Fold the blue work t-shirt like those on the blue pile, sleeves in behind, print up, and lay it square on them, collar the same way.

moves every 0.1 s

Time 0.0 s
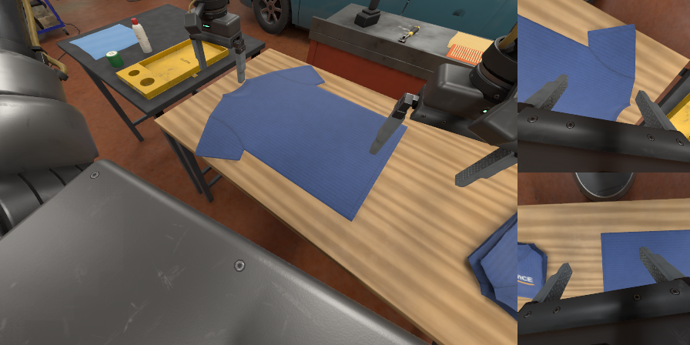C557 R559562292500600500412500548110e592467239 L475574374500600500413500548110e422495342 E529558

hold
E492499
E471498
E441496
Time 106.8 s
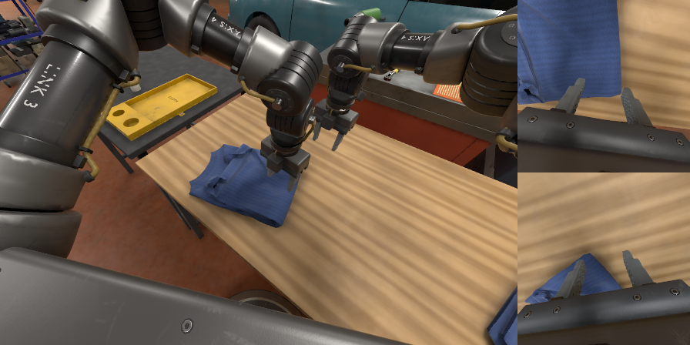C551 R553610366500600500573500432060e580525312 L514610329500600500573500432060e459513332 E512552

R492505497501493502500 L501505493502493502500
R489507496502491503500 L502507490502491503500
R488508496502492503500 L504509488501492503500
R486510495502492502500 L505510486501492502500
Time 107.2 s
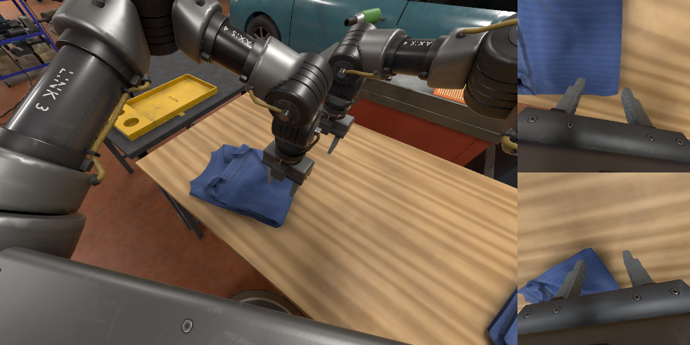C551 R549613365496600502580505440060e582527312 L515613325496600502580504440060e464514332 E512552

R484511495502492502500 L504511485502492502500
R484511494502492503500 L503511485502492503500
R485511494502492503500 L504511484502492503500
R487510495502492503500 L504510486502492503500
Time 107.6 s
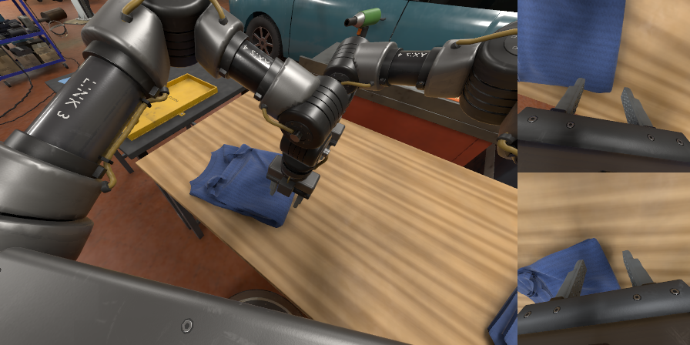C551 R542618363492600505587509451060e584529312 L517618318492600504587509451060e472518330 E512552

R487509496501491503500 L503509488502492503500
R489507496501491502500 L502507490501491502500
R492505497502492502500 L502505492501492502500
R496503498 L501503495
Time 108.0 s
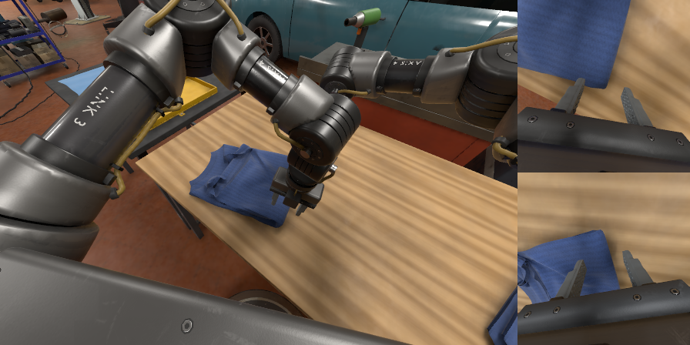C551 R538621361488599506592513462060e584531313 L518621314488599505592513462060e478521328 E512552

R499501499
L500500500500500500500
hold
R499500500500500500497 L499500500500500500497
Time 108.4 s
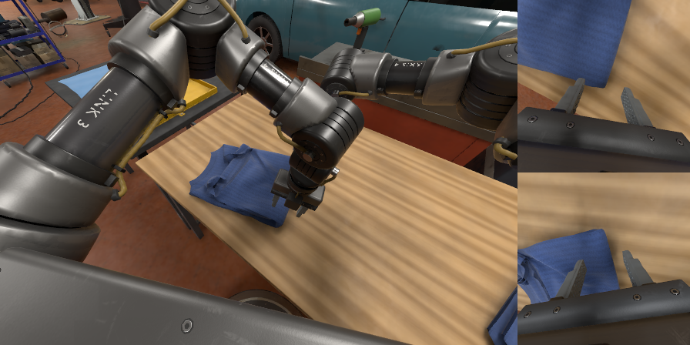C551 R537621361488599506592514463060e584531313 L518621314487599505592514463060e478521328 E512552

R500504500 L500504500
R500509500 L501509500500500500495
R500514501 L501514501
R500516501500500500495 L500516501
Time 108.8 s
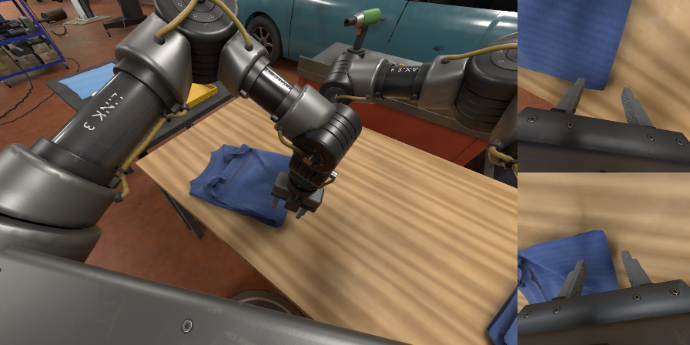C551 R537625361488599506592514463057e584534313 L519625314487599505592514463060e479524329 E512552

R500518501 L500517500
R499517501 L500517500
R499515500 L500515500500500500495
R500512500 L500512500
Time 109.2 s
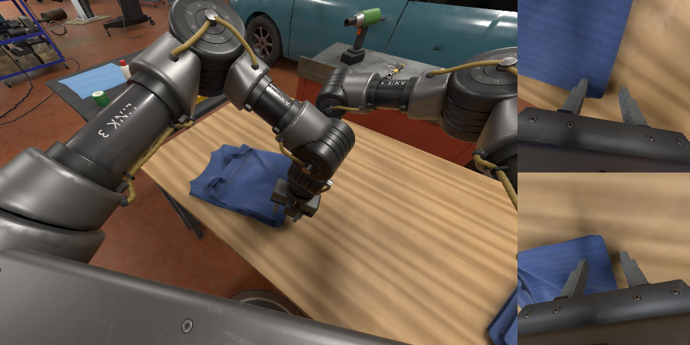C551 R537632362487599506592514463052e583539314 L519632314487599505592514463050e480529330 E512552

R500510500 L500510500
R500508500500500500497 L500508500
R500506500 L500506500
R500505500 L500506500e502500499
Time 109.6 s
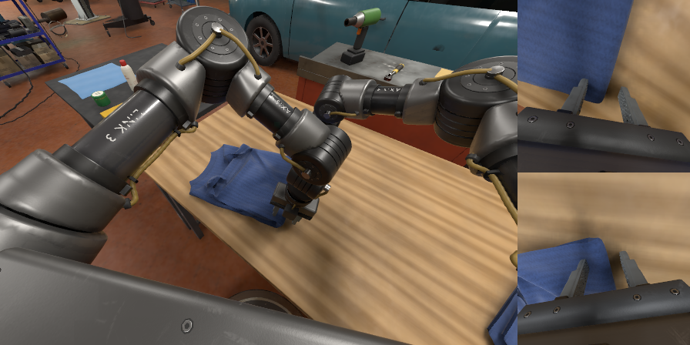C551 R537636362487599506592514463049e583542315 L519636314487599505592514463050e481532330 E512552

R500505500 L500505500e502500499
R500505500 L500505500
R500505500 L500505500
R500504500 L500504500
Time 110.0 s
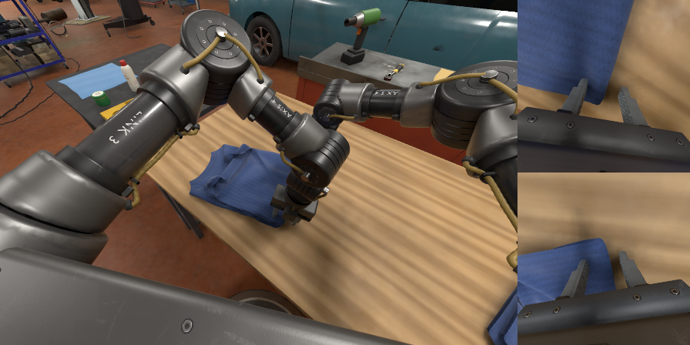C551 R537638362487599506592514463049e583543315 L519638314487599505592514463050e482533330 E512552

R500503500 L500503500
R500503500 L500503499
hold
R499501500500500500496 L500502500500500500495
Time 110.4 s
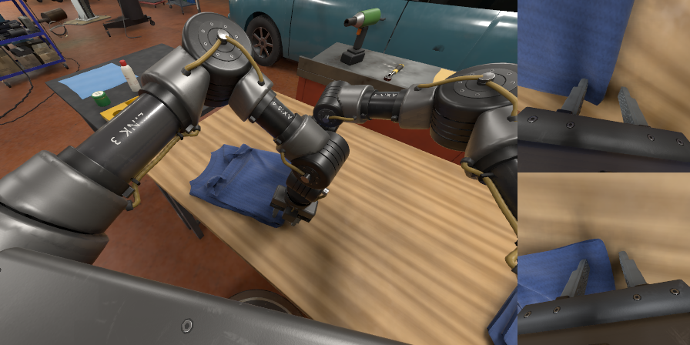C551 R537639362487599506592514463049e583544315 L519638314487599506592514463050e482534330 E512552

L499501500
R498501501500500500492 L498501500500500499490
R498501501 L498501500
R497501500499500500495 L497501501499499500494
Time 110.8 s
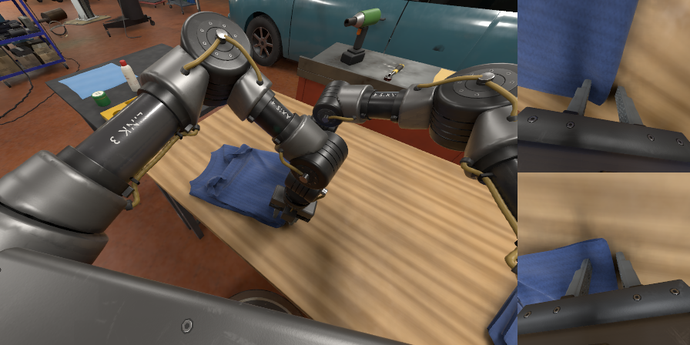C551 R536638362487599506592514463040e583544315 L518638314487599506592514463040e482534330 E512552

R497501501 L497501501
R497501501500500499494 L497501501500500500495
R497501501 L497501501
R498501501500500500494 L497501501500500499494
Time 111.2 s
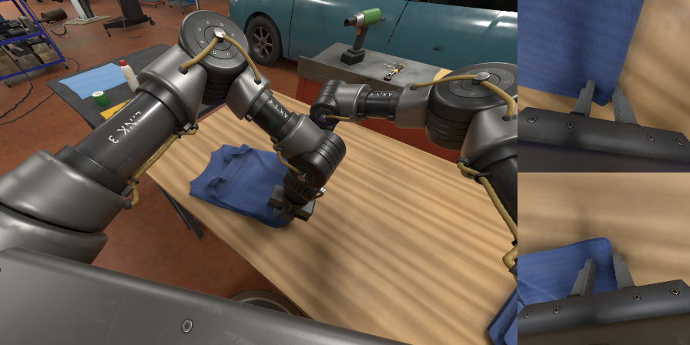C551 R535638363487599506592514463029e581544316 L517638315487599506592515463030e481533331 E512552

R497502501 L497501501
R497502501499500500495 L497501501499500500495
R497501501 L497501501
R497502501500500499494 L496501501500500500493
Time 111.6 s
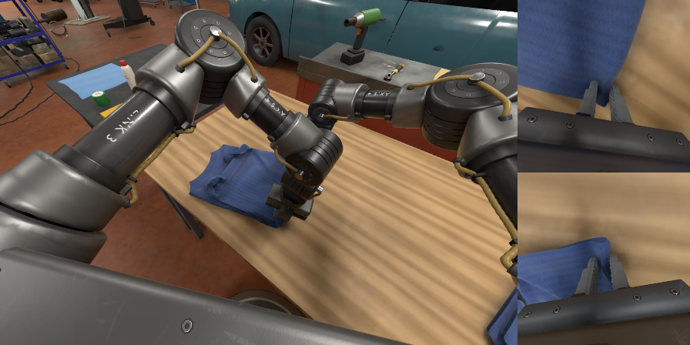C551 R534638363487599506592514463020e580544316 L516638315487599506592514463020e480533331 E512552

R497502502 L496501502
R497501502500500500494 L496502502500500500495
R496501502 L496502502
R496502501500500500495 L496502501499500500495
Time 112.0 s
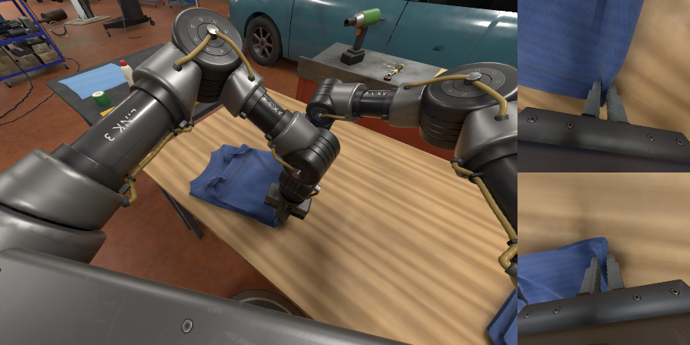C551 R533638364487599506592514463012e578544316 L515638316487599506592514463011e478533332 E512552

R497502501
L497502500
hold
hold
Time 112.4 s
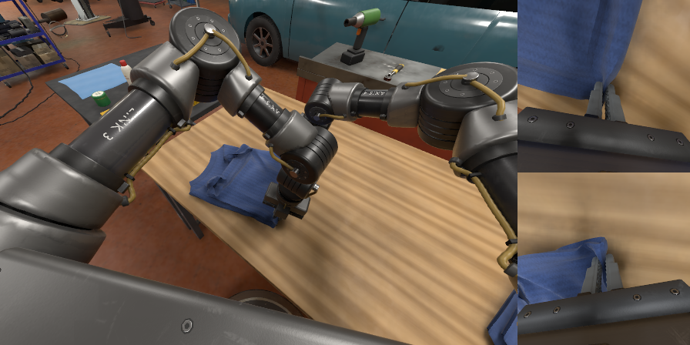C551 R532638364487599506592514463009e578544316 L514638316488599506592514463007e478533332 E512552

R499503501499500500495
hold
R499503500
hold
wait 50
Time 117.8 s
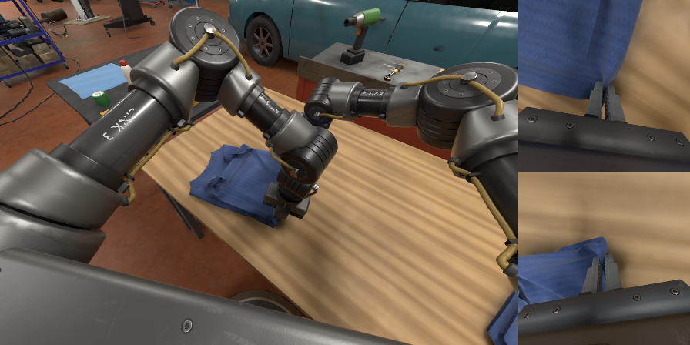C551 R532638364487599506592514463007e577544316 L514638316488599506592514463007e478533332 E512552

R499500500 L498500501
R498497500 L498497501
R498495500 L497494501
R498493501 L497491500
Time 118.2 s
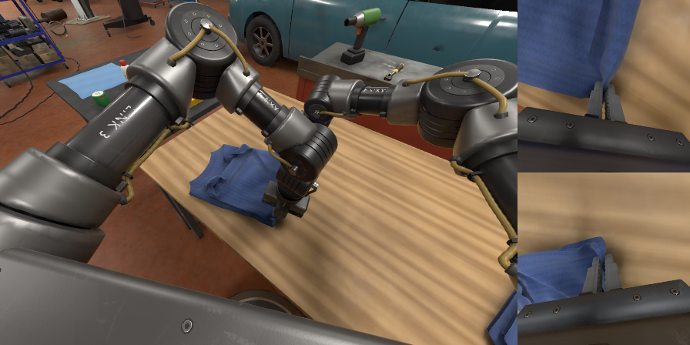C551 R532636364487599505592514463007e577543316 L513636316487599505592514463006e477531332 E512552

R498491501 L498490500
R498489501 L498489501
R498487500 L498487501500500500490
R498486501 L498487501
